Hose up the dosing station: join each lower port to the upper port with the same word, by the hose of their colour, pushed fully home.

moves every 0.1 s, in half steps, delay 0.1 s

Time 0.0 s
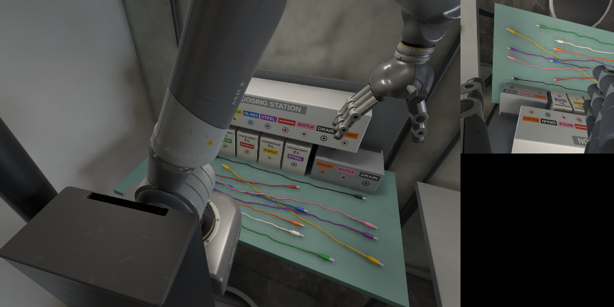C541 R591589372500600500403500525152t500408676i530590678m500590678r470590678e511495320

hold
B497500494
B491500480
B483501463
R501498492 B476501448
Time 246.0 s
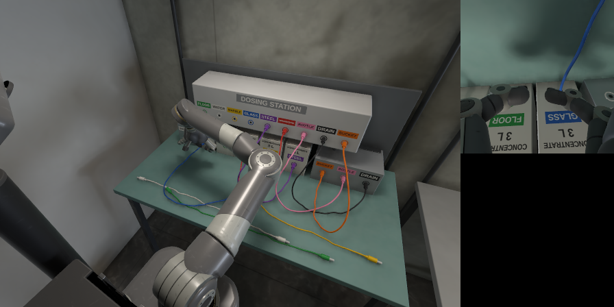C541 R465683469516592535416494554020t500477658i530625657m500521660r470622659e530631380

R544500399498536499500e548482457
R544502399498536499500e543486459
R545504402496534498500e541488459
R545508402496534500500e540490456
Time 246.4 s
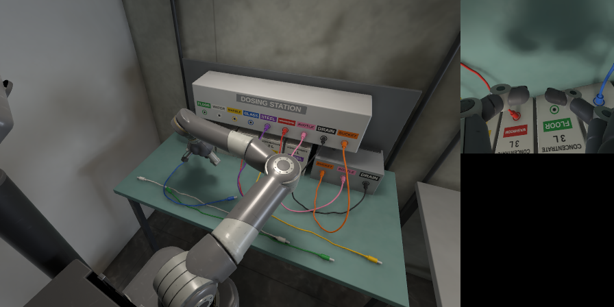C541 R473683449523592531431494572020t500477658i530624657m500521660r470622659e538629373

R545510402496534500500e541492454
R545514402496534498500e538484451
R542520405496532498500e534480449
R536530420498528499500
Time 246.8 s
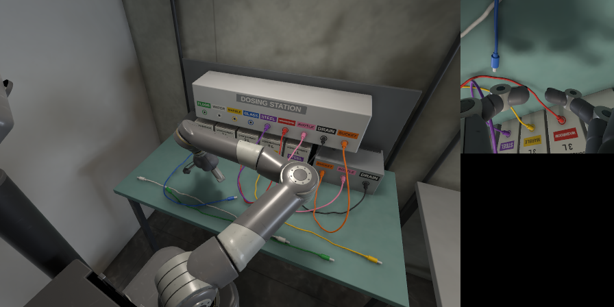C541 R484686425531593522454494588020t500477658i530624657m500521660r470622659e549626359

R527542440498522499500
R516548466496512498500
R506542485498506499500
R500524496
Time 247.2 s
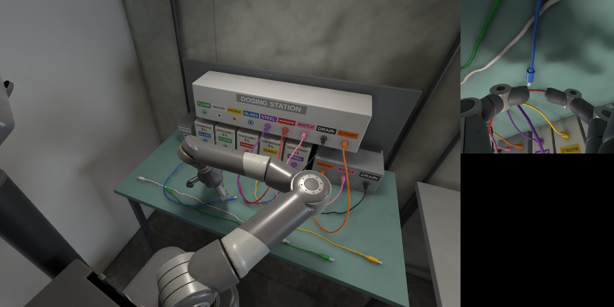C541 R489695413534592517466495594020t500477658i530624657m500521660r470622659e553630355

hold
R500500500
hold
R500502500
R499516497497502501500
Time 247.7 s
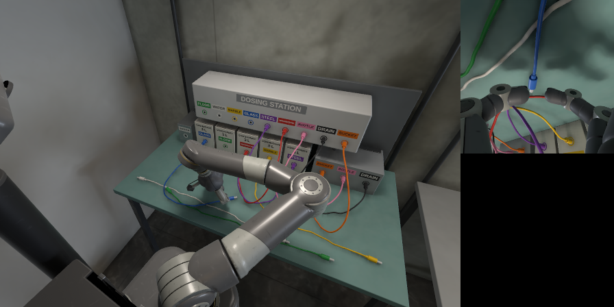C541 R489697413534593517466495594020t500477658i530624657m500521660r470622659e553631355

R500530496
R500540496500502500500e498508504
R500540496500504500500
R499532497
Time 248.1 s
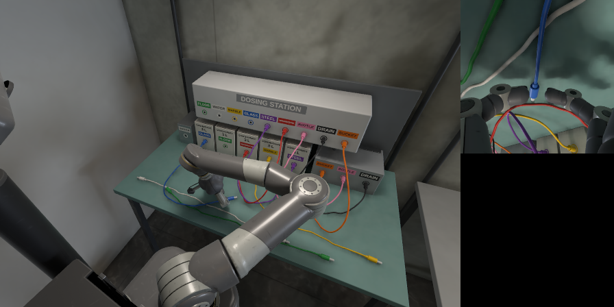C541 R489704412534593515468496595020t500477658i530624657m500521660r470622659e552633356

R500524500
hold
R500502500
hold
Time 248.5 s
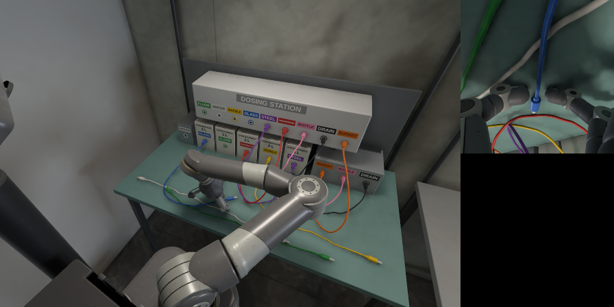C541 R489708412534593515469496595020t500477657i530625657m500521660r470622659e553635356

hold
Rt500505500m500495500r500502498
hold
Rm500495500
Rt500503501m500495500r500503497
Rt500503501m500495500
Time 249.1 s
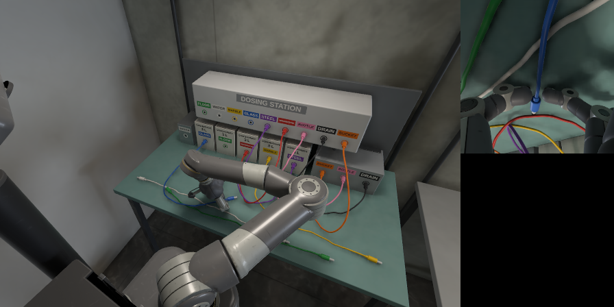C541 R489708412534593515469496595011t500482657i530625657m500516660r470621660e553635356

Rm500495500
Rt500503500m500495500
Rt500504500m500495500
Rt500504500m500495500
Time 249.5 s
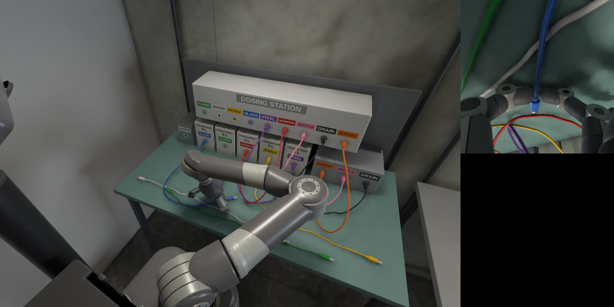C541 R489708412534593515469496595002t500484658i530625657m500510660r470621661e553635356

Rt500504500m500495500
Rt500505500m500494500
Rt500504498m500493496r500503497
Rt500512493i500496504m500481487r500500499
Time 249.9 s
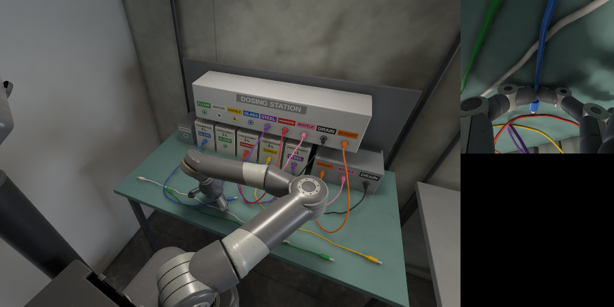C541 R489707412534593515469496595000t500486659i530625657m500508662r470621661e553635356

Rt500519487i500492507m500471477r500497503
Rt500521485i500491508m500468473r500494504
Rm500468474r500494504
Rt500520486i500490508r500493505
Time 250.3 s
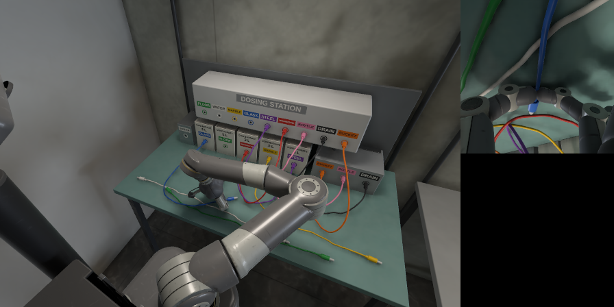C541 R489708412534593516469495595000t500487658i530623659m500508661r470615665e553635356

Ri500489509r500492505
R503492499i500489509r500492505
R503474497i500488509r500493504
R503460499i500490507r500493504
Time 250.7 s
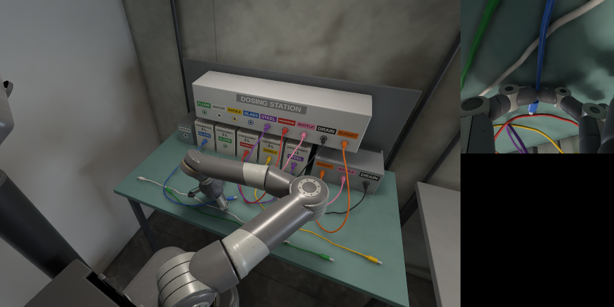C541 R489706412533593516469495595000t500487658i530616665m500508661r470606671e553633355

R500456500t500519487m500469476r500493503
R500466500t500516490i500493504m500474481r500493504e499482497
Rt500513492i500492505m500478485r500492504
R500498500t500510494i500492505m500483489r500493503
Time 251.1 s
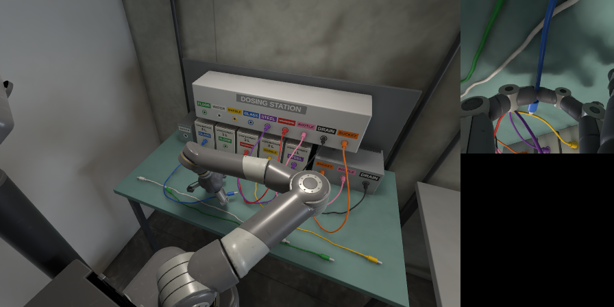C541 R489698412534593515469496595000t500487658i530606671m500508661r470598675e552629355

Rr500497501
Ri500499500
Ri500502499r500501499
hold
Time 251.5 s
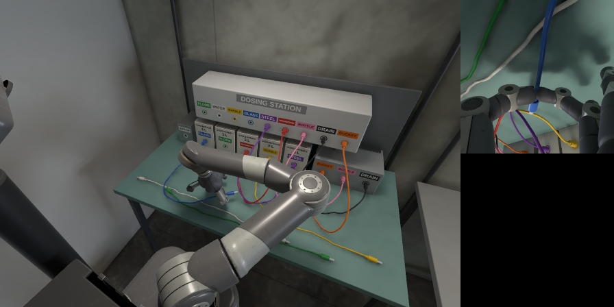C541 R489698412534593515469496595000t500487658i530601674m500508661r470593677e552629355

Ri500500499r500501499
Ri500501499
Ri500501499
Ri500497501
Ri500497502
Ri500496502
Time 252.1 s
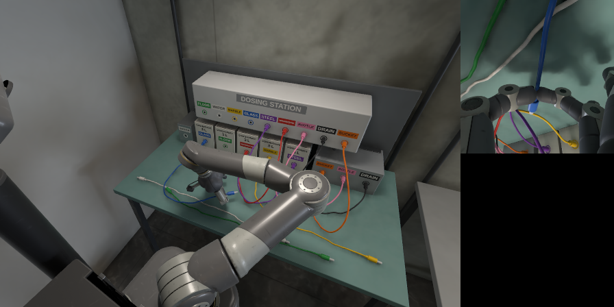C541 R489698412534593515469496595000t500487658i530600674m500508661r470594676e552629355

Ri500497501
Ri500499500
R499496502i500499500
R497482507500496500500i500498501
